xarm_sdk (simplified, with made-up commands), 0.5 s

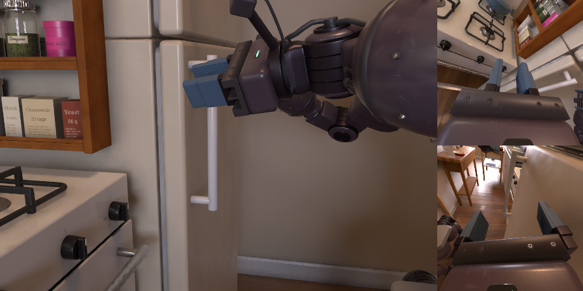R 612 -226 1078, 13 99 -7, 93 -10 36, 94. L 593 343 1095, 97 -17 -18, -7 -88 48, 29. Camera 463 845 1129, 20 -95 -22, -98 -21 0
right.set_servo_cartesian([611.6, -225.7, 1077.5, 101.3, -68.7, 162.0])
right.set_gripper_position(850)
left.set_servo_cartesian([593.2, 342.6, 1094.9, 110.8, -59.3, 61.9])
left.set_gripper_position(258)

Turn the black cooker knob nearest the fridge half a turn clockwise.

right.set_servo_cartesian([612.0, -225.7, 1077.1, 101.2, -68.8, 162.1])
left.set_servo_cartesian([632.8, 299.8, 1012.7, 104.1, -11.4, 73.2])
